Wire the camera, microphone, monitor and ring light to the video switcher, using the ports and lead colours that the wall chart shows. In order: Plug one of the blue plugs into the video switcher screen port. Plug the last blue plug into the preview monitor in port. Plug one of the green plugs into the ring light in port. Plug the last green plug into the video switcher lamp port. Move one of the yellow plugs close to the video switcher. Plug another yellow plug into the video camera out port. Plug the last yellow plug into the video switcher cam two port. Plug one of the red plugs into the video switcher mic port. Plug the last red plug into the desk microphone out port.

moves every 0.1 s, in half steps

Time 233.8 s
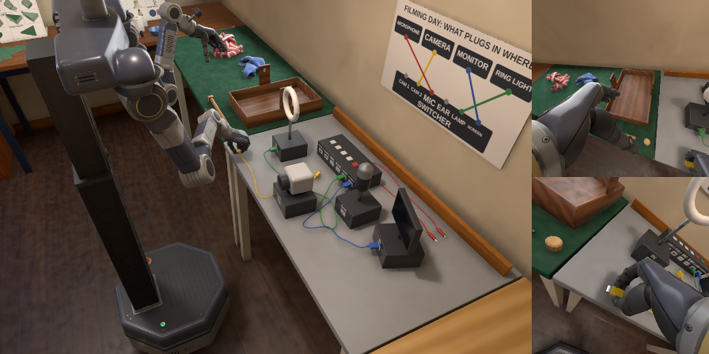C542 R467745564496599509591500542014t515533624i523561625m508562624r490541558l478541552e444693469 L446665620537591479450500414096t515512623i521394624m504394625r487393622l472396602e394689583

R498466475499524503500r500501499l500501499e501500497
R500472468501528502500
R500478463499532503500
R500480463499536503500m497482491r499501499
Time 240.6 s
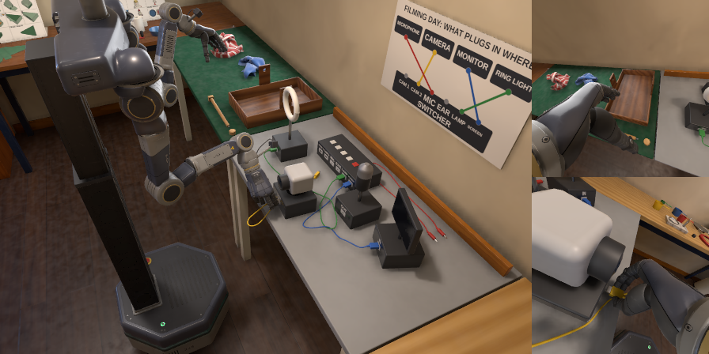C542 R501744487524597508534500406015t515532624i523561625m507562624r490543556l478542551e420697456 L446665620537591479450500414096t515512623i521394624m504394625r487393622l472396602e394689583

R501498502494502496500
R505500502
R510500503498502501500
R510500503499506498500
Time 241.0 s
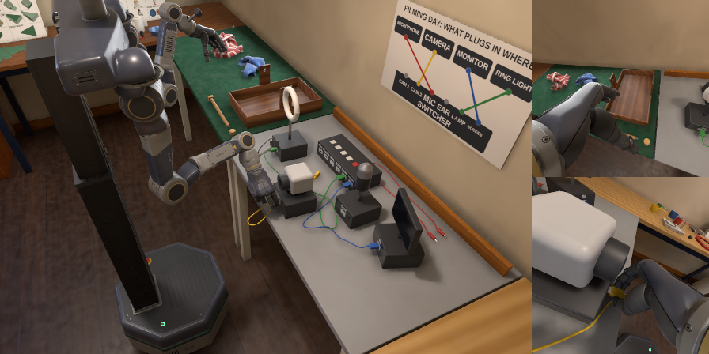C542 R503744487525597505532497405015t514532624i523561625m507562624r490543556l478542551e423697457 L446665620537591479450500414096t515512623i521394624m504394625r487393622l472396602e394689583

R510498504502508495500t502525491
R510498504503512492500
R510496504503516492500
R510498504503514492500t506524491i499489496m499487495e526498500
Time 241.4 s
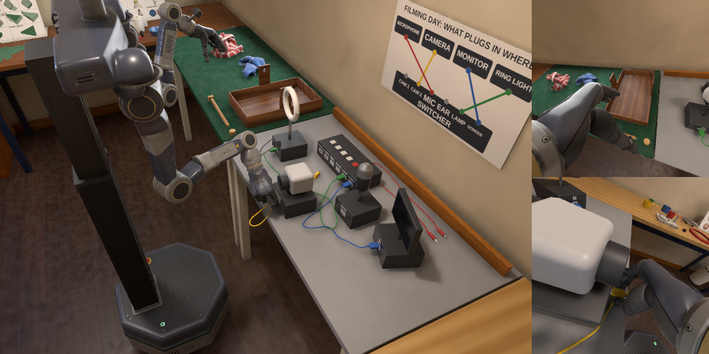C542 R504745488529596503522497402014t511533624i523560625m507563625r490543556l478542551e427697458 L445665620537591479450500414096t515512623i521394624m504394625r487393622l472396602e394689583

R513498505501508493500
R513496505502504495500
R512496504t510523491m498486493
hold
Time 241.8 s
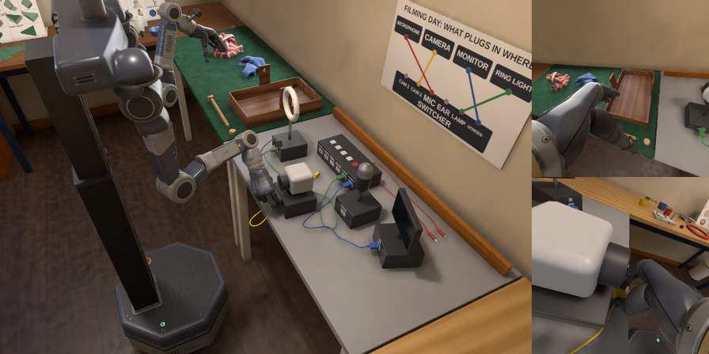C542 R505745488531595503519497402014t509533623i523560625m506563625r490543556l478542551e429697458 L445665620537591479450500414096t515512623i521394624m504394625r487393622l472396602e394689583

Rt512523491
hold
hold
R506498500
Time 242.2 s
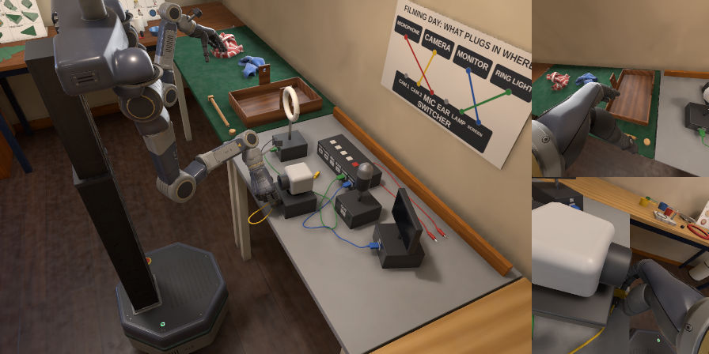C542 R505745488531595503519497402014t511532624i523560625m505562624r490543556l478542551e430697458 L445665620537591479450500414096t515512623i521394624m504394625r487393622l472396602e394689583

hold
Rt511525491m500488495
R504498498t511524491
R501498497t505512497i499495498m500494498
R501498497t499500500i500501500m499500500
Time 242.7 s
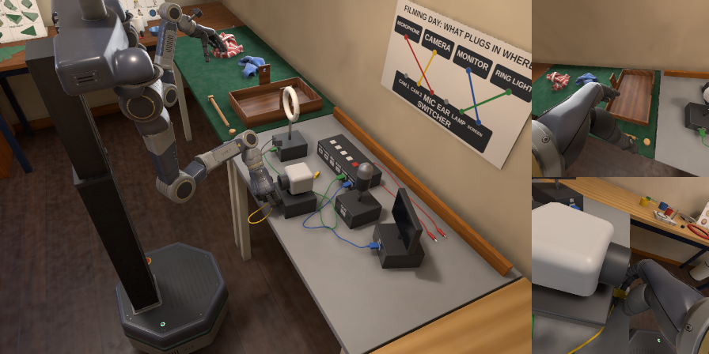C542 R505744488532595503519497402015t512531624i523561625m505562624r490543556l478542551e429697458 L446665620537591479450500414096t515512623i521394624m504394625r487393622l472396602e394689583

R501498497500500500500t499498500i500502500m500502500
Rt500498500i500503500m500503500
R498494496t501497500i500504500m500504500
R497484497t502495500i500506500m500504500r500498502l500499502
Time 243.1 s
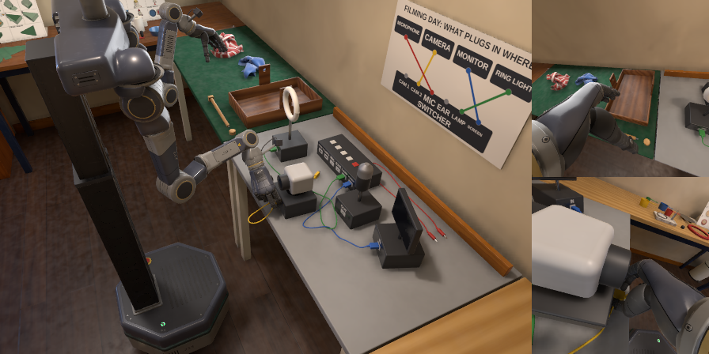C542 R505743488532595503519497402023t511528624i523564625m505566624r490543556l478542551e429697458 L446665620537591479450500414096t515512623i521394624m504394625r487393622l472396602e394689583

R491468495500496500500t503496500i500506500r500499504l501497503
R489452494500486500500i500503501m501502501r500497505l501498505
R486446493500482500500r500499506
R487452495500482500500t501500501
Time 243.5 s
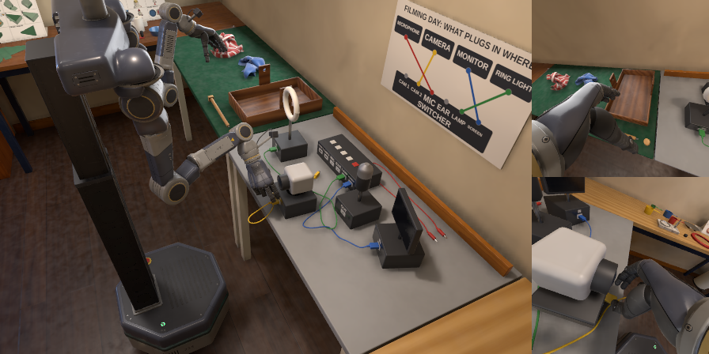C542 R503733487531595506529497404029t514525624i523569626m506569625r490540562l479539556e424697457 L446665620537591479450500414096t515512623i521394624m504394625r487393622l472396602e394689583

R491468495500488500500t501500500r500501503l500500502
Rt501500500r500500502
R499498498r500500502l500500502
Rr500500502
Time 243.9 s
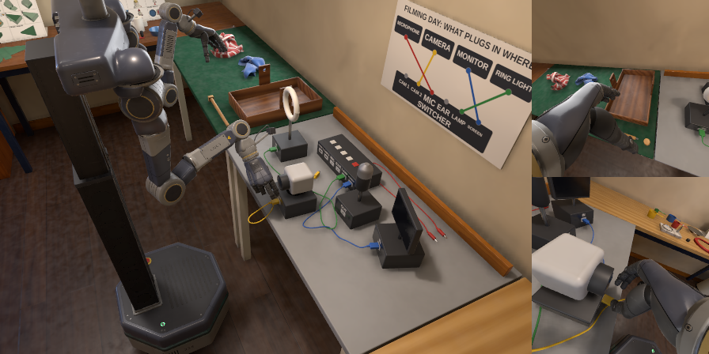C542 R502731487530595507533497405029t515525624i523569626m506569625r490540565l478539558e421697456 L446665620537591479450500414096t515512623i521394624m504394625r487393622l472396602e394689583

Rl501500502
hold
Li501500500r500511501l500502501
Li502500500m501500500r500542494l502524507
Li502500500m502500500r502563467l506554496
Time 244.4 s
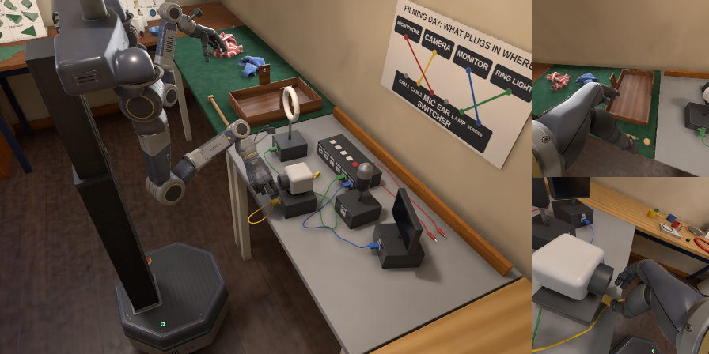C542 R502731487531595507532497405029t515525624i523569626m506569625r490540566l479539560e421697456 L446665620537591479450500414096t515512623i522395624m504394625r487410622l472403605e394689583

Lr503551448l507561468
Lr502523457l505538455
Ll501510466
Ll500499484
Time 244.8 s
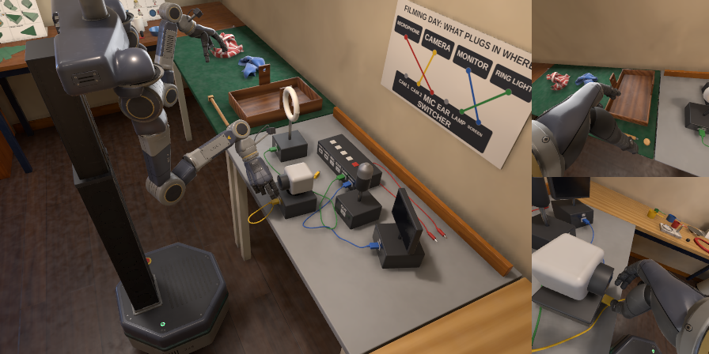C542 R502731487531595507532497405029t515525624i523569626m506569625r490540566l479539560e421697456 L446665620537591479450500414096t515512623i523394624m506394625r490461571l479462566e394689583

Lt500499500i501502501m500501500r500499495
R498494496500498500500 L501500497500498500500t500496501i500505501m500502500l501500496
R498484490503494501500 L503500497502492499500t500486504i500510503m500507501r500500496l501500497
R499468481504490505500 L510502494502486499500t500492501i500509500m500508500r500500499l500500499
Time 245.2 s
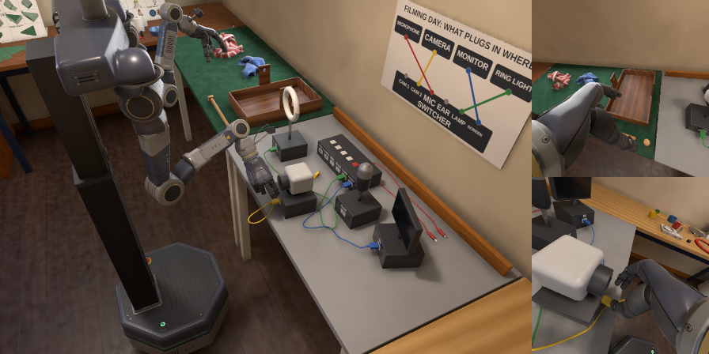C542 R502729486530595509534498406029t515525624i523569626m506569625r490540566l479539560e420697456 L446665620537591480452501412094t515507624i523400626m506397626r490460566l479461559e394690583

R499450472503484507500 L518504491503478501500t500494500i500504500m500511500
R501432465504478509500 L520506490504474500500t500493499i500507499m500511500
R503420460505474511500 L516504491504478500500t500491499i500509499m500512500
R511416463504472509500 L515504494503480501500t500489500m500512500
